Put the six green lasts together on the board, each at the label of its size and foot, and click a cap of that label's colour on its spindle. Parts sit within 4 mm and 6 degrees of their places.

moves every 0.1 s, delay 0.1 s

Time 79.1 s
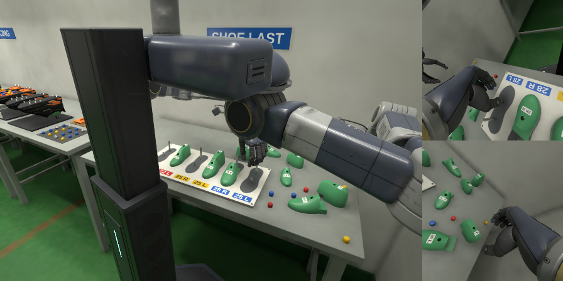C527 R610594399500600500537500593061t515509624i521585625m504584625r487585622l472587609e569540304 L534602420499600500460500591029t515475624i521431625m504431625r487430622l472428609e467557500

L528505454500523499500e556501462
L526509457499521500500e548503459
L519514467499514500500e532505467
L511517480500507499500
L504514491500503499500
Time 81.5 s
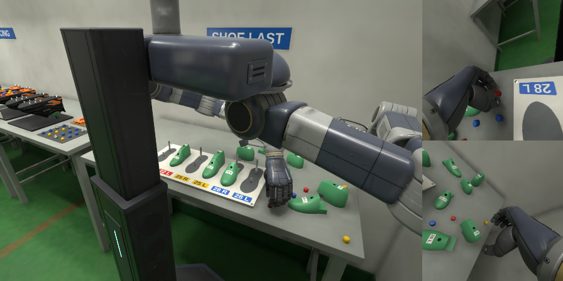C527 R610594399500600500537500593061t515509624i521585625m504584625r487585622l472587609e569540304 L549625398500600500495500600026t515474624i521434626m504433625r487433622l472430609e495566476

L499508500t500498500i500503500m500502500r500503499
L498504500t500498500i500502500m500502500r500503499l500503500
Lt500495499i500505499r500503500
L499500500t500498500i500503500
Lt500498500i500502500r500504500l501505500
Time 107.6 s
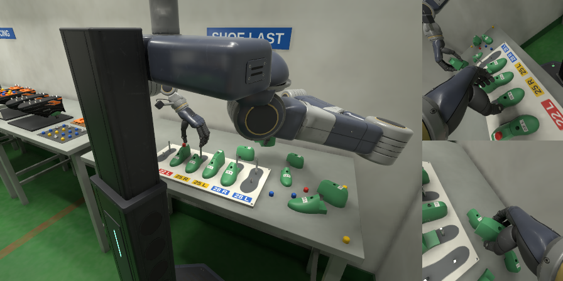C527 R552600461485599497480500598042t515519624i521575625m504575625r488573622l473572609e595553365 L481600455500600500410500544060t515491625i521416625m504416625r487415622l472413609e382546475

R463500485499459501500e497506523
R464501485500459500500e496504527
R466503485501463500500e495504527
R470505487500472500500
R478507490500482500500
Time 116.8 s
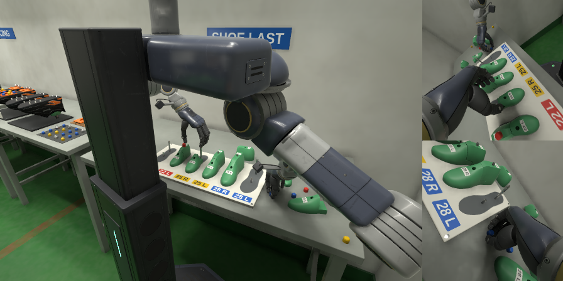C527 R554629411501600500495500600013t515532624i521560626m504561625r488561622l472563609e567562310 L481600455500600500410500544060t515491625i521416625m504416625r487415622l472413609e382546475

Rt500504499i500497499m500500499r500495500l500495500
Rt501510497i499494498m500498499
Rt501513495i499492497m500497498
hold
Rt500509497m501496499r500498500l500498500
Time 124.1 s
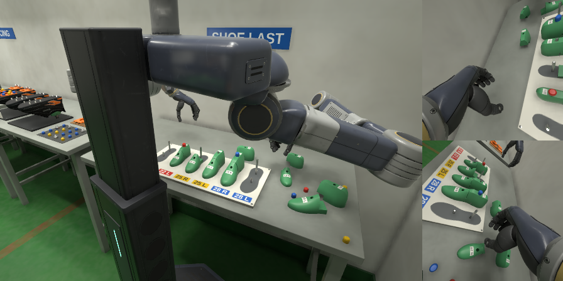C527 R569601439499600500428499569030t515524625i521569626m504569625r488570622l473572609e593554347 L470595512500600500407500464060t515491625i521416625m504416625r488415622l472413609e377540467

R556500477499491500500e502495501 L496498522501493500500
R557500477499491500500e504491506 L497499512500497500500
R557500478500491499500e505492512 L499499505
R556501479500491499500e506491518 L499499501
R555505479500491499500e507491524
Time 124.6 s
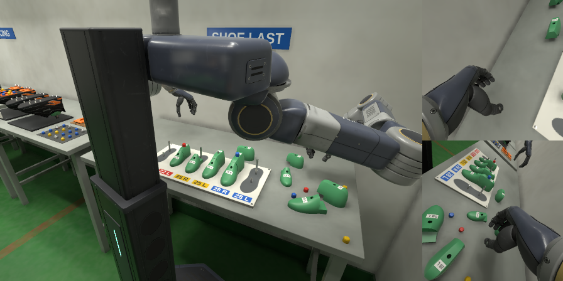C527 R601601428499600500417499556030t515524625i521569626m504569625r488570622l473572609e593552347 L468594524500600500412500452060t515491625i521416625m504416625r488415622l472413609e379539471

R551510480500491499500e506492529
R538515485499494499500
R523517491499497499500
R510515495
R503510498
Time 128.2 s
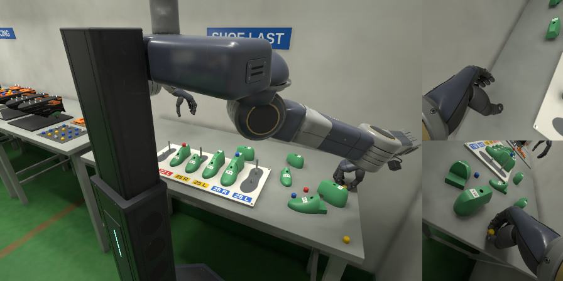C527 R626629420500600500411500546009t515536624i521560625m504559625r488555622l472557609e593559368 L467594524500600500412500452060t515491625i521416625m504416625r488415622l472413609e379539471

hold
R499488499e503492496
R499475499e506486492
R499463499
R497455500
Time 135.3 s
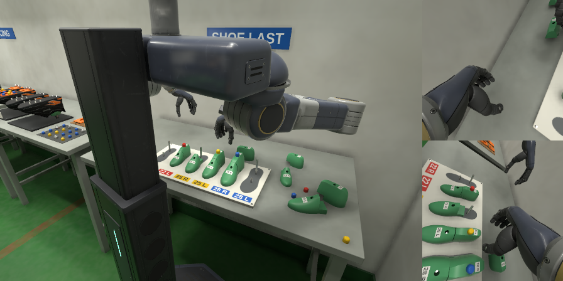C527 R514601467501600500439500580057t515511625i521583626m504583625r487583622l473583609e588549395 L467593524500600500412500452060t515491625i521416625m504416625r488415622l472413609e379539471

R531500513500539500500
R530502513500539500500e496505506
R530505512500539500500e493506511
R529509511500537500500e492509512
R523514509500527500500e492510510
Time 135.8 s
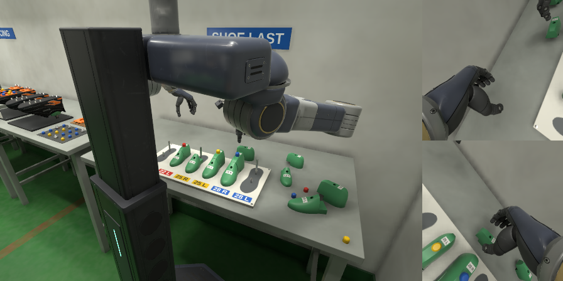C527 R532603476500600499516501599058t515510625i521583626m504583625r487583622l472586609e587551396 L467594524500600500412500452060t515491625i521416625m504416625r488415622l472413609e379539471

R517517507500516499500
R509514503500507499500t500500499
R503509499
R500505498
R500502499
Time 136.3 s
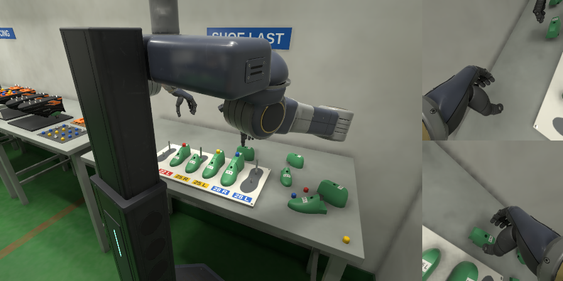C527 R538610479500600499536501593057t515511624i521583626m504583625r487583622l472586609e584556398 L467594524500600500412500452060t515491625i521416625m504416625r488415622l472413609e379539471

hold
hold
hold
R500505498
R500511498501499500500
R500518498
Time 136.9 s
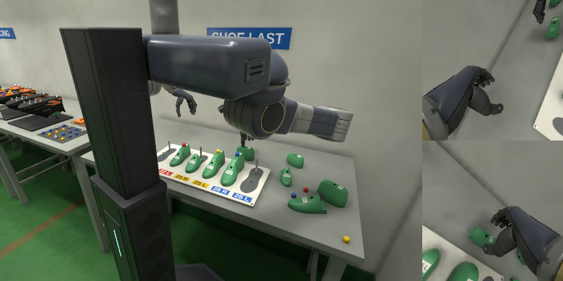C527 R538611479500600499536501593058t515510624i521583626m504583625r487583622l472586609e584557398 L467594524500600500412500452060t515491625i521416625m504416625r488415622l472413609e379539471

R500523498e498510497
R500524498e497509499
R500522499t500505500i500496500m500496500r500496500l500496500
R500518499t500513500i500488500m500488500r500488500l500488500
R500513499m500488500r500488500l500488500
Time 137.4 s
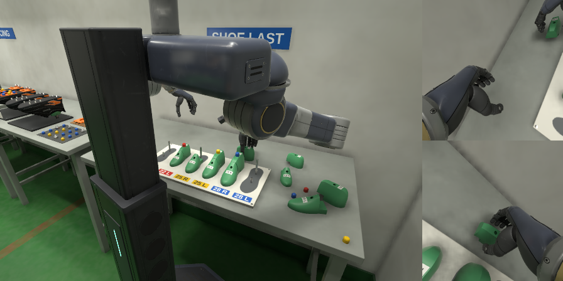C527 R538623479500600500535500594056t515511624i521582626m504582625r487583622l472585609e583562396 L467594524500600500412500452060t515491625i521416625m504416625r488415622l472413609e379539471

R500508498t500511500i500488500m500488500r500488500l500489500
R500504498t500498500i500498500m500500499r500494500
R500503498500500501500t502515497i500492498m500497499
Rt503532490i499484495m500493497r500496499
Rt505544483i499478493m500490497r500495499
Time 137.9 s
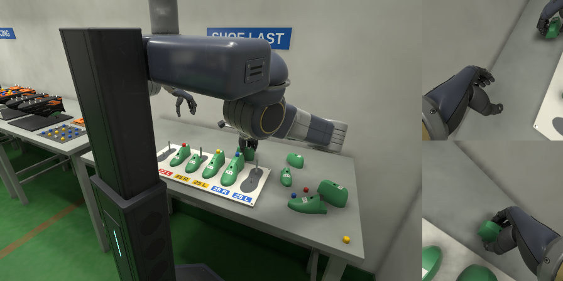C527 R538627479500600500535500594040t514518625i521572626m504572625r487569622l472570609e582565396 L467594524500600500412500452060t515491625i521416625m504416625r488415622l472413609e379539471

Rt504541484m501489497r501494498
Rt504542483i500475492m501487496l500498500
hold
R500500498
R500490498t503540484r500495499
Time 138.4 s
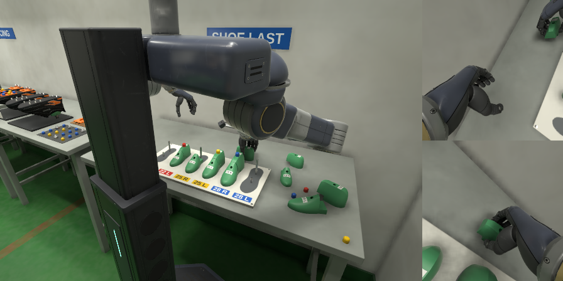C527 R538627479500600500535500594036t516521624i521572625m504572625r488568621l472569609e582565396 L467594524500600500412500452060t515491625i521416625m504416625r488415622l472413609e379539471

R500477498t503539485i499476493m500488497e504487503
R500462499t502538486i499477493e507479504
R497454498500497500500t502537487i499478494m500489497e507477504
R487455496500487500500t502536487e507475503
R476461494500477500500t502535488i499479494
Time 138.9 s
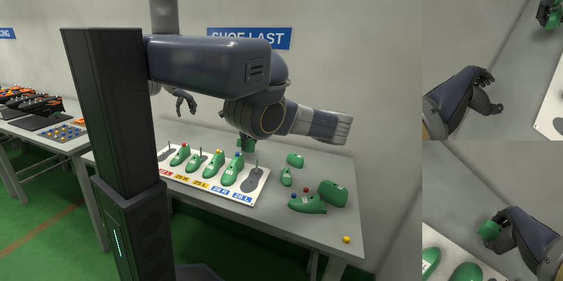C527 R538613478500600500534500594036t516521624i521572625m504572625r488568622l472568609e585557397 L467594524500600500412500452060t515491625i521416625m504416625r488415622l472413609e379539471

R466473493500469500500t501534488m500490497
R460484492500464500500t501533489i500480494
R457492491500462500500e499491506
R456496491500461500500i500480495m501490497e496492511
R456499491500461500500e493495515
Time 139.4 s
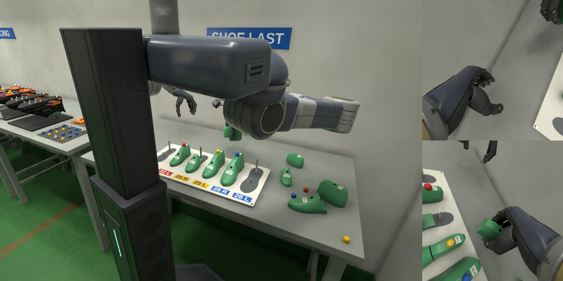C527 R519600475500600500476500597036t516521624i521572625m504572625r487568622l472568609e586549399 L467594524500600500412500452060t515491625i521416625m504416625r488415622l472413609e379539471

R456501491500461501500
R456502491500461501500
R458504491500463500500t501532489
R465508492501472500500
R473511493501482501500e485508515
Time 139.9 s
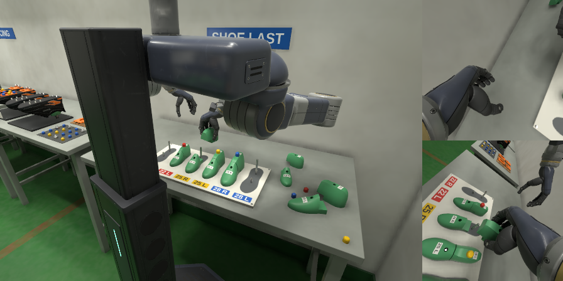C527 R495601470500600499418501557036t515521624i521572626m504572625r487568622l472568609e579550409 L467594524500600500412500452060t515491625i521416625m504416625r488415622l472413609e379539471

R484510495500491501500e490506509
R494508497
R499504499
R500501499
hold
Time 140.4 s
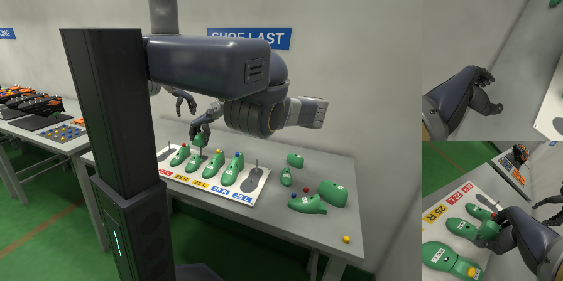C527 R488606468499600500409500542036t515521624i521572626m504572625r487568622l472568609e574553413 L467594524500600500412500452060t515491625i521416625m504416625r488415622l472413609e379539471

hold
R500500498
R500501498501499499500
R500503499t500532489
R499504499
R500504498
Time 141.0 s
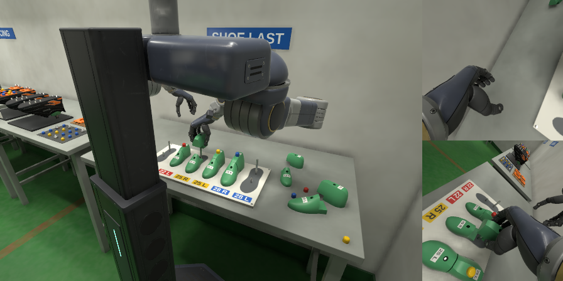C527 R487607468500600500409500541036t515521624i521572626m504572625r487568622l472568609e574553413 L467594524500600500412500452060t515491625i521416625m504416625r488415622l472413609e379539471

R500504498
R500504499
R500504499
R500504499
R500504499
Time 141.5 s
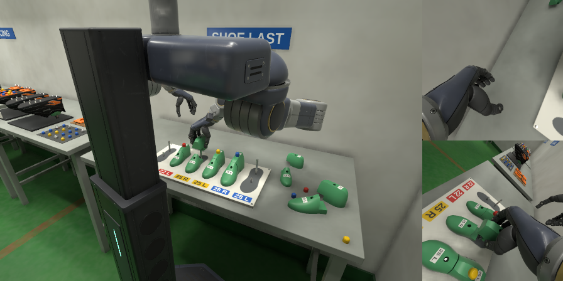C527 R487610468500600500409500541036t515521624i521572626m504572625r487569622l472568609e574555413 L467594524500600500412500452060t515491625i521416625m504416625r488415622l472413609e379539471

R500504498
R500505498
R500505499
R500504499
R500504498
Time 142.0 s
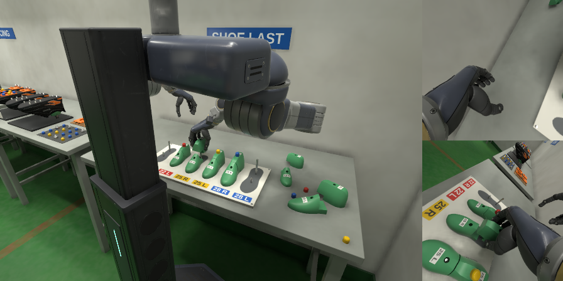C527 R487613468500600500409500541036t515521624i521572626m504572625r487569622l472568609e573557413 L467594524500600500412500452060t515491625i521416625m504416625r488415622l472413609e379539471

R500504498
R500504499
R500504499e499500501
R500504499e499500501
R500504499e499501501
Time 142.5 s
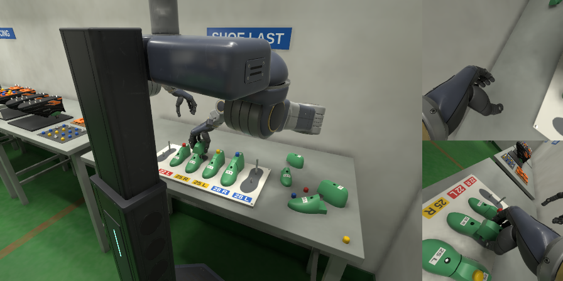C527 R487616468500600500409500541036t515521624i521572626m504572625r487569622l472568609e573558412 L467594524500600500412500452060t515491625i521416625m504416625r488415622l472413609e379539471

R500505498
R500504498
R501504499
R500504499
R500504499
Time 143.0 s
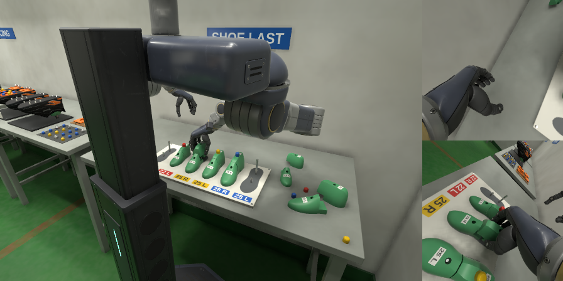C527 R488618468500600500409500541036t515521624i521572626m504572625r487569622l472568609e573559412 L467594524500600500412500452060t515491625i521416625m504416625r488415622l472413609e379539471

R500504498
R500505498
R500505499
R500504499
R500504499
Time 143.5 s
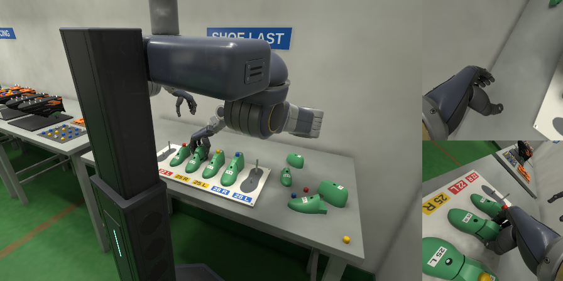C527 R487621468500600500409500541036t515521624i521572626m504572625r487569622l472568609e572561412 L467594524500600500412500452060t515491625i521416625m504416625r488415622l472413609e379539471

R500504499
R500504498
R500503498
hold
hold
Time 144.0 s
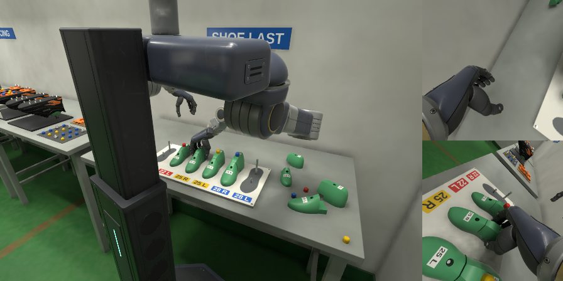C527 R487624468500600500409500541036t515521624i521572626m504572625r487569622l472568609e572562411 L467594524500600500412500452060t515491625i521416625m504416625r488415622l472413609e379539471

Rt501525493i500486496m500493498r500496499
Rt500509498i500495499m500497499r500499500
R500498499t500499500i500501500m500501500r500501500l500501500
R500496499t500498500i500502500m500502500r500502500l500503500
R500488498t500498500i500503500m500503500r500504500l500504500
R500478498t500497500i500504500m500504500r500505500l500505500e503486504
R500466499t500492500i500508500m500508500r500511500l501511500e504480505
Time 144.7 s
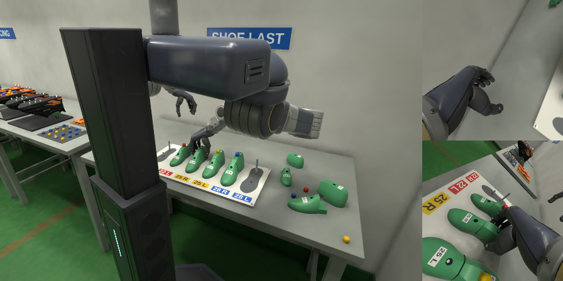C527 R487620468500600500409500541042t515518624i521575626m504575625r487572622l472571609e572562412 L467594524500600500412500452060t515491625i521416625m504416625r488415622l472413609e379539471

R502458497t500506500i500494500m500495500r500497500l501500500e506478503
R514462484t500507500i500494500m500495500e516482489
R527472471t500507500r500494499l500497499e525489473
R537484461t500505500i500496500m500496500r500497499l500498500e530496458
R542493455t501507499i500494499m500497499e531498447
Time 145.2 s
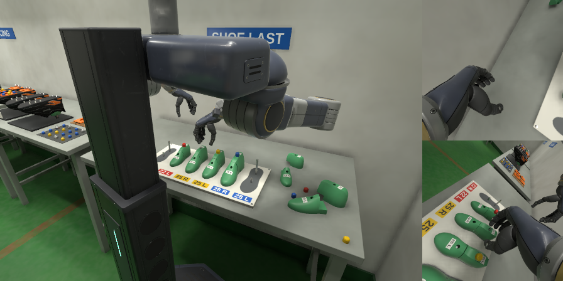C527 R493603462500600501409500541037t515521624i521572626m504573625r487571622l473573609e580552407 L467594525500600500412500452060t515491625i521416625m504416625r488415622l472413609e379539471

R544498453499501500500t500502500i500498500m500497500e527500440
R544500454t501507499i499495499m500497500e521501435
R544501454t500499500i500501500m500499500e514502430
R544500453t500498501e507501427
R544500453e499500426
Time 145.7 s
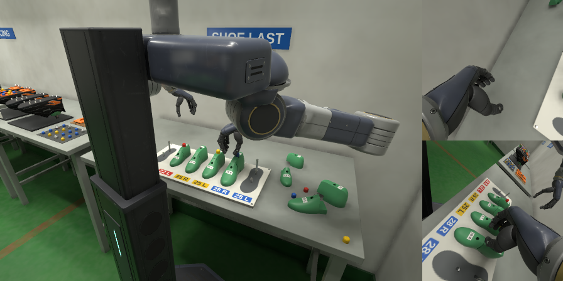C527 R520601436500600501409500542026t515527624i521567625m504569625r487570621l473572610e594552373 L467594524500600500412500452060t515491625i521416625m504416625r488415622l472413609e379539471

R544501454499501499500e491499426
R544501454i500501500e483497429
R544500454e477496433
R544500454e473494440
R544501454e469495446
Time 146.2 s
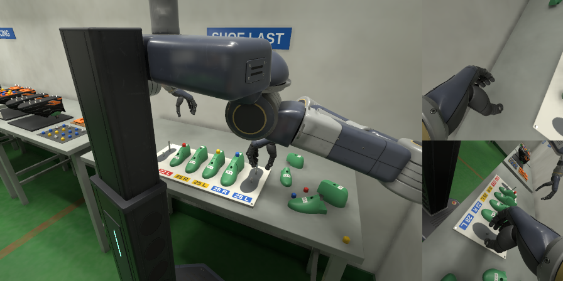C527 R542601414501600501410500543030t515524625i521569625m504569625r487570621l473572610e589551333 L467594524500600500412500452060t515491625i521416625m504416625r488415622l472413609e379539471

R544501454499501500500e468495455
R545500454e470493463
R545500454e474492472
R545500454e478492478
R545501454e483492484
